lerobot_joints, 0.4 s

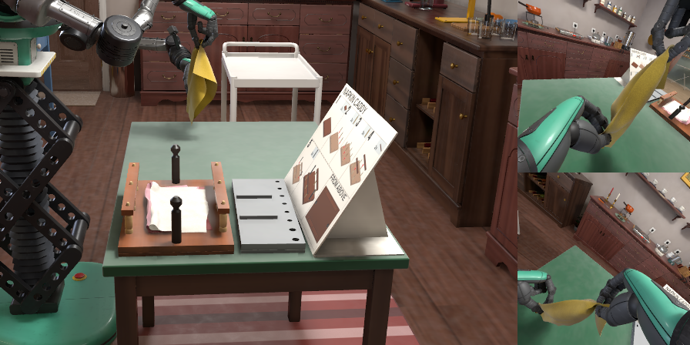R joints 62 15 -58 103 29 -98 59, 474 38 1062, 2 3 -100, 100 7 2, 0, tips 13 35 125, 21 48 121, 4 50 121, -10 38 59, -21 37 55. L joints 15 41 -23 92 96 -50 0, 451 128 901, -22 -78 -59, -96 28 0, 0, tips 12 -35 125, 21 -48 121, 4 -50 121, -10 -38 58, -21 -37 55. Torso joints 323. Base. Camera 371 -1967 1406, 13 93 -34, 99 -13 3
{"right_j1.pos": 62.1, "right_j2.pos": 14.7, "right_j3.pos": -58.5, "right_j4.pos": 103.1, "right_j5.pos": 28.9, "right_j6.pos": -98.0, "right_j7.pos": 59.5, "right_grip.pos": 0, "right_thumb_x.pos": 13.3, "right_thumb_y.pos": 34.6, "right_thumb_z.pos": 125.0, "right_index_x.pos": 20.6, "right_index_y.pos": 48.4, "right_index_z.pos": 120.9, "right_middle_x.pos": 4.4, "right_middle_y.pos": 49.9, "right_middle_z.pos": 120.9, "right_ring_x.pos": -9.8, "right_ring_y.pos": 37.8, "right_ring_z.pos": 58.8, "right_little_x.pos": -21.2, "right_little_y.pos": 37.4, "right_little_z.pos": 54.7, "left_j1.pos": 15.0, "left_j2.pos": 40.6, "left_j3.pos": -23.4, "left_j4.pos": 91.5, "left_j5.pos": 96.1, "left_j6.pos": -50.1, "left_j7.pos": 0.3, "left_grip.pos": 0, "left_thumb_x.pos": 12.0, "left_thumb_y.pos": -35.3, "left_thumb_z.pos": 124.7, "left_index_x.pos": 20.6, "left_index_y.pos": -47.8, "left_index_z.pos": 120.9, "left_middle_x.pos": 3.8, "left_middle_y.pos": -50.1, "left_middle_z.pos": 120.7, "left_ring_x.pos": -10.2, "left_ring_y.pos": -38.1, "left_ring_z.pos": 58.2, "left_little_x.pos": -21.3, "left_little_y.pos": -37.3, "left_little_z.pos": 54.7, "t1.pos": 323.1, "forward.pos": 0.0, "left.pos": 0.0, "turn_left.pos": 0.0}

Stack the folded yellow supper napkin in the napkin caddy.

{"right_j1.pos": 61.1, "right_j2.pos": 17.0, "right_j3.pos": -58.6, "right_j4.pos": 105.1, "right_j5.pos": 28.1, "right_j6.pos": -96.7, "right_j7.pos": 59.0, "right_grip.pos": 0, "right_thumb_x.pos": 13.7, "right_thumb_y.pos": 39.8, "right_thumb_z.pos": 124.5, "right_index_x.pos": 20.2, "right_index_y.pos": 45.2, "right_index_z.pos": 119.1, "right_middle_x.pos": 5.0, "right_middle_y.pos": 47.9, "right_middle_z.pos": 120.3, "right_ring_x.pos": -9.9, "right_ring_y.pos": 37.9, "right_ring_z.pos": 58.9, "right_little_x.pos": -20.6, "right_little_y.pos": 37.2, "right_little_z.pos": 55.1, "left_j1.pos": 15.7, "left_j2.pos": 45.7, "left_j3.pos": -25.2, "left_j4.pos": 97.4, "left_j5.pos": 88.9, "left_j6.pos": -46.5, "left_j7.pos": 6.9, "left_grip.pos": 0, "left_thumb_x.pos": 12.3, "left_thumb_y.pos": -38.3, "left_thumb_z.pos": 124.2, "left_index_x.pos": 20.4, "left_index_y.pos": -45.3, "left_index_z.pos": 119.7, "left_middle_x.pos": 4.1, "left_middle_y.pos": -48.2, "left_middle_z.pos": 119.6, "left_ring_x.pos": -10.3, "left_ring_y.pos": -37.7, "left_ring_z.pos": 58.8, "left_little_x.pos": -20.4, "left_little_y.pos": -37.1, "left_little_z.pos": 55.0, "t1.pos": 323.2, "forward.pos": 0.1, "left.pos": 0.0, "turn_left.pos": 0.0}
